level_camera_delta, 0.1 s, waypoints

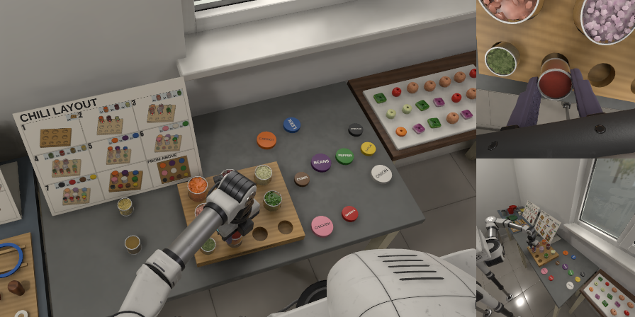R 21 1084 477, 0 100 0, 75 0 66, 36. Base. Camera 1165, 2 84 54, 100 -3 0

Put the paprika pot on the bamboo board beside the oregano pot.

R500521500499499500490 B500499500
